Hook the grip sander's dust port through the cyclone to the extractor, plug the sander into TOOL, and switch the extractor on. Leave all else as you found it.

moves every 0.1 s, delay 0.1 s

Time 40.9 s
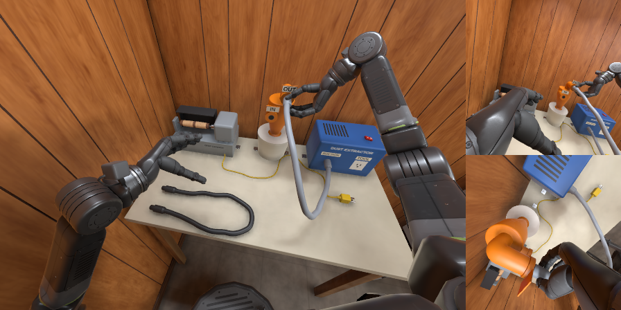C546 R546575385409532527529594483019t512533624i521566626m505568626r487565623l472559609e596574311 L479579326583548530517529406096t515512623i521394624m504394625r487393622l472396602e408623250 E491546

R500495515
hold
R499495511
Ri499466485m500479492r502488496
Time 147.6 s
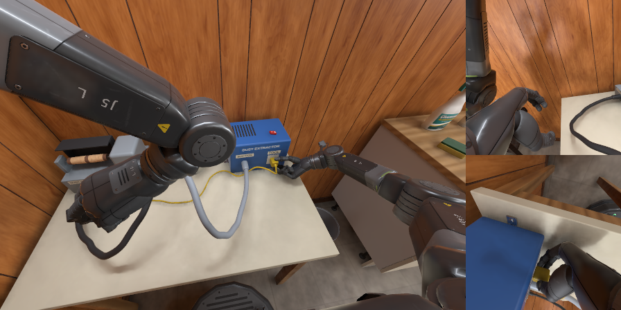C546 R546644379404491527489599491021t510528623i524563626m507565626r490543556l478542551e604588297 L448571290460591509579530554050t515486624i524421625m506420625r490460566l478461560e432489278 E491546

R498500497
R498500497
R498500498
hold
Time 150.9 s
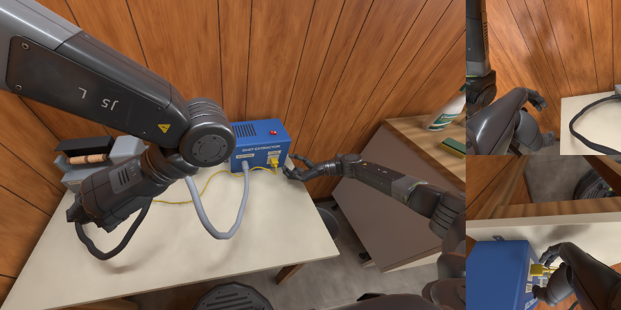C546 R558639375418488556466589470045t515517624i524577625m506576625r490540566l479539560e615583286 L448571290460591509579530554050t515486624i524421625m506420625r490460566l478461560e432489278 E491546

R504492497486511508500
R504491496486511508500e509490494
R503491496486510509500
R502491495486510509500
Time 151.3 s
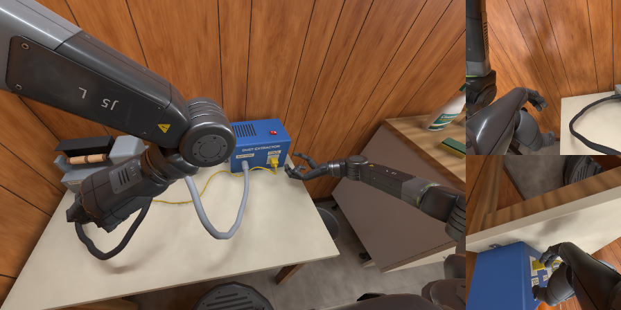C546 R561636374429492570451577460045t515517624i524577625m506576625r490540566l479539560e619580283 L448571290460591509579530554050t515486624i524421625m506420625r490460566l478461560e432489278 E491546

R501491494486510509500
R502491493486510509500
R501491493487509509500
R500490493486509510500
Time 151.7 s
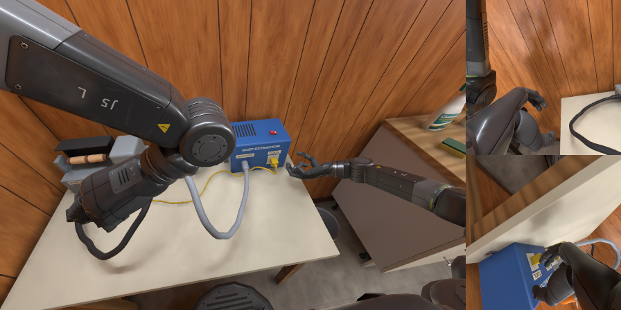C546 R562633372441498581435560454045t515517624i524577625m506576625r490540566l479539560e622577280 L448571290460591509579530554050t515486624i524421625m506420625r490460566l478461560e432489278 E491546

R499489492486509510500
R499489492486508510500
R498489493486508510500
R497489494486508510500
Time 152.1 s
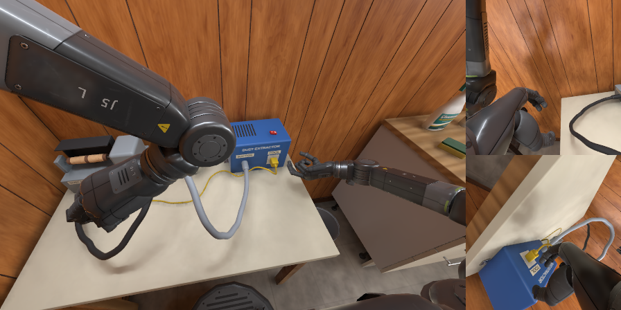C546 R562629370451508587422540452045t515517624i524577625m506576625r490540566l479539560e625573277 L448571290460591509579530554050t515486624i524421625m506420625r490460566l478461560e432489278 E491546

R496488494487508511500
R496487494487508511500
R496486495486508511500
R494486497486507511500
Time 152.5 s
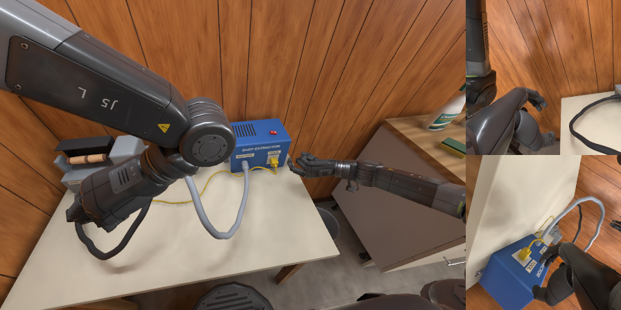C546 R561625368460519590412517457045t515517624i524577625m506576625r490540566l479539560e627570274 L448571290460591509579530554050t515486624i524421625m506420625r490460566l478461560e432489278 E491546

R494486499486507511500
R493485500486507511500
R492484502487507511500
R491483504487506512500
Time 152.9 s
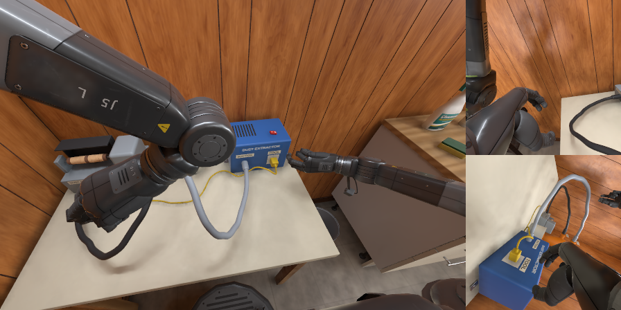C546 R559620368465531588407494465045t515517624i524577625m506576625r490540566l479539560e627568273 L448571290460591509579530554050t515486624i524421625m506420625r490460566l478461560e432489278 E491546

R491482506486506512500
R491483508486506512500
R489482511486506512500
R488482512487506512500
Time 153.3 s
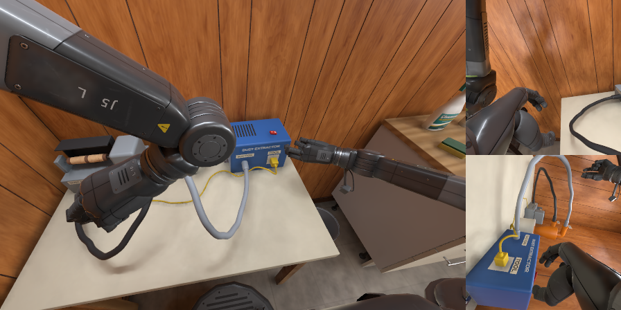C546 R555613371466543584407471477045t515517624i524577625m506576625r490540566l479539560e627567275 L448571290460591509579530554050t515486624i524421625m506420625r490460566l478461560e432489278 E491546

R489482514487506512500
R488482515486505513500
R488483517486505513500
R488484517487505513500
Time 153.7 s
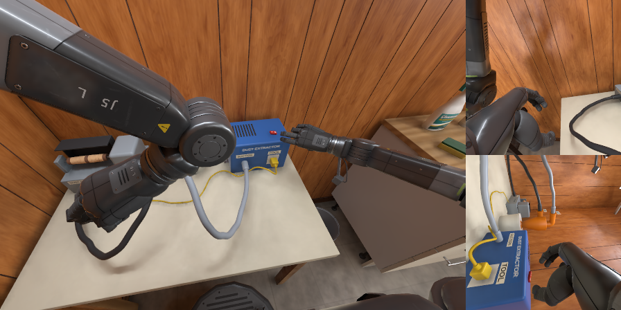C546 R551606377463553577413451492045t515517624i524577625m506576625r490540566l479539560e624567280 L448571290460591509579530554050t515486624i524421625m506420625r490460566l478461560e432489278 E491546

R489485517487505513500
R489487518487505513500
R489490517487505513500
R489492516487504513500
